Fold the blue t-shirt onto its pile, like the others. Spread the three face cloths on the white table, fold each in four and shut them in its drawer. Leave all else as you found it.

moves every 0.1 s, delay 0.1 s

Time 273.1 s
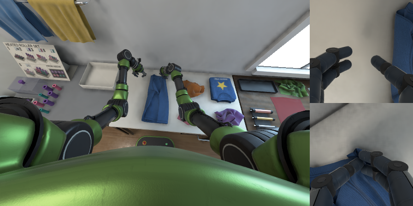C565 R520696410502595531589512456000t500495645i512505648m488505645e546635299 L466677398501598521596504474028t500523645i512478647m488478646e445635305 E503566

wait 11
L504499501
L508499503
L514500505
L518501507501499500500
L522503509
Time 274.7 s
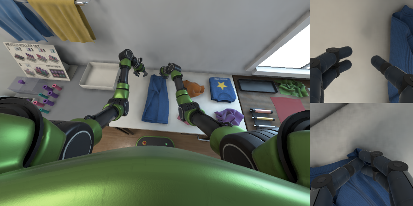C565 R520696410502595531589512456000t500495645i512505648m488505645e546635300 L469677399501598521596504474028t500523645i512478647m488478646e446635306 E503566

L524504511
L524506511501499499500
L523508511502499499500
L522509511
L521510510502499500500
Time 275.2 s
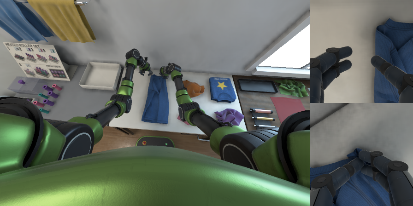C565 R520696410502595531589512456000t500495645i512505648m488505645e546635299 L480680405501597522597504476028t500523645i512478647m488478646e451631310 E503566

L520511510
L518513509501499500500
L517514510501499499500
L516516510
L513519508
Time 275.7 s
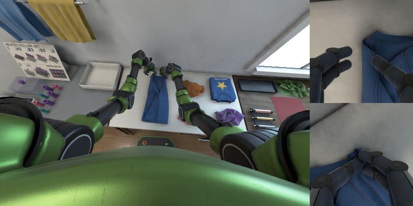C565 R520696410502595531589512456000t500495645i512505648m488505645e546635299 L488687410501597523597504477028t500523645i512478647m488478646e455627315 E503566

L509521506
L505520503501500500500
L502519500
L501514499
L500511498
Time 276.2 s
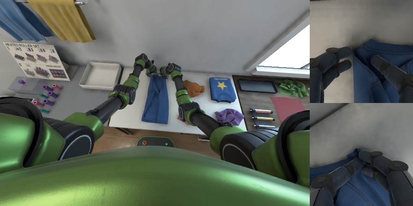C565 R520696410502595531589512456000t500495645i512505648m488505645e546635299 L491696412501597524597504477028t500523645i512478647m488478646e457622320 E503566

hold
hold
hold
hold
L500501498t500495500i500506500m500504500
L501501498
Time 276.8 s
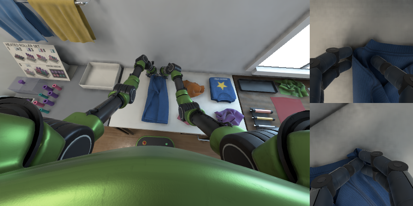C565 R520696410502595531589512456000t500495645i512505648m488505645e546635300 L492698413501597524597504477028t500523645i512478647m488478646e457621321 E503566

L502501498
Lt500495500i500506499m500504500
L502501498t500495500i500506499m500504500
L502501497t500495500i500505500
L502501497t500495500i500504500m500504500
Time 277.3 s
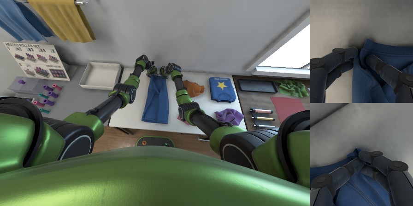C565 R520696410502595531589512456000t500495645i512505648m488505645e546635300 L492698413501597524597505477014t500516645i512487646m488481646e458620321 E503566

L502501497t500495500i500504500
L502501497t500495500i500505500m500504501
Lt500495500i500505500m500499501
L501501498t500495500i500505500
L501502498t500494500i500505500
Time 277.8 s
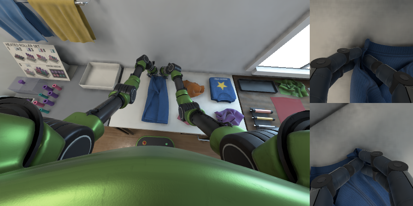C565 R520696410502595531589512456000t500495645i512505648m488505645e546635300 L493698412501597524597505477005t500510646i512492647m488483647e458621321 E503566

Lt500493499i500506499m500499500
Lt500495499i500507499
Lt500489495i500510496m500509498
Lt500480489i500517492m500516495
Lt500473483i500523487m500521491
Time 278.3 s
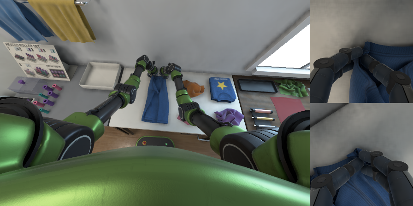C565 R520696410502595531589512456000t500495645i512505648m488505645e546635300 L494698412501597524597504477000t500506646i512493648m488485646e458620321 E503566

Lm500517493
Lm500514494
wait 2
R500499498500501500500 L498497496503502500500
R500498496500502500500 L498492494506504500500
R499494493502502500500 L498488491508503500500
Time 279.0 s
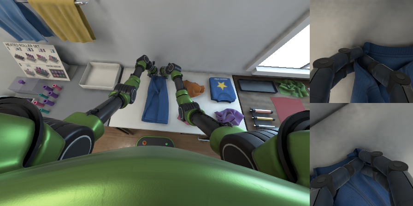C565 R520696410502595531589512456000t500495645i512505648m488505645e546635299 L494698412502597525597504477000t500505645i512493648m488490644e458621320 E503566

R499489490505500500500 L499485488509500500500t500478487i500521489m500511495
R500484486508498499500 L500483485509498499500t500481490i500519491m500508497
R500481483510498499500 L500481482510498499500t500482490i500518491m500507497
R499478481511498499500 L500478480511498499500t500481490i500519491m500508497
R498477479511498499500 L499477477511498499500t500479488i500521490m500510496
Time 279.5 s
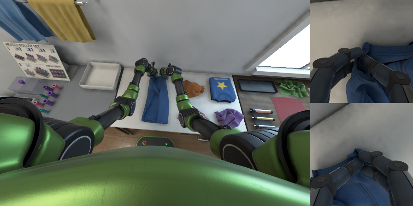C565 R519691405503592539589515457000t500495645i512505648m488505645e547641291 L493691407503592538597507477000t500505645i512493648m488490645e456634305 E503566

R498476477511499499500 L498476476511499499500t500477486i500523489m500512495
R498475476510499499500 L498476475511500500500t500476485i500523488m500513494
R498475475510499499500 L498475475510500500500
R498475474509500499500 L498475474509500500500
R498476472509500499500 L498475473509500499500
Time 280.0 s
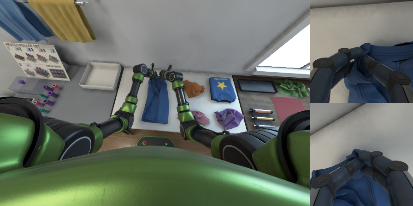C565 R519680396503584554590521462000t500495645i512505648m488505645e548647275 L493680397503584554597510480000t500505645i512493648m488491644e453644288 E503566

R498476472509500499500 L498476472509500499500
R498476471508499499500 L498476471508500499500
R498476471507499499500 L497476471507500500500
R498477471507500499500 L497477471507500500500t500478487i500522489m500511495
R497477470507500499500m500485492 L497477471507500500500t500476485i500524488m500513494
